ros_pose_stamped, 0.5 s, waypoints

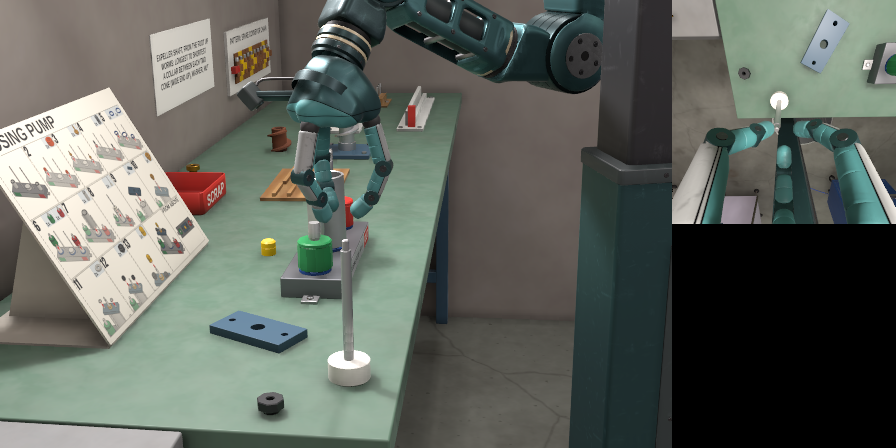R -60 388 205, 1 -1 -100, 69 -72 1, 27, tips 0 -22 152, 19 11 153, -19 11 153. Base. Camera -1020 489 477, 95 -10 -29, -11 -99 -3
pose: {position: {x: -0.0598, y: 0.3884, z: 0.2046}, orientation: {x: 0.928, y: 0.372, z: 0.002, w: 0.004}}
gripper: {position: 0.0275}
thumb: {thumb_x: 0.0000, thumb_y: -0.0222, thumb_z: 0.1525}
index: {index_x: 0.0188, index_y: 0.0108, index_z: 0.1525}
middle: {middle_x: -0.0192, middle_y: 0.0111, middle_z: 0.1526}
base: {forward: 0.0000, left: 0.0000, turn_left: 0.000}

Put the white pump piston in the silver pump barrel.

pose: {position: {x: -0.0750, y: 0.3880, z: 0.1970}, orientation: {x: 0.929, y: 0.370, z: -0.001, w: 0.001}}
gripper: {position: 0.0280}
thumb: {thumb_x: 0.0000, thumb_y: -0.0225, thumb_z: 0.1529}
index: {index_x: 0.0191, index_y: 0.0110, index_z: 0.1526}
middle: {middle_x: -0.0193, middle_y: 0.0116, middle_z: 0.1527}
base: {forward: 0.0001, left: 0.0000, turn_left: 0.000}
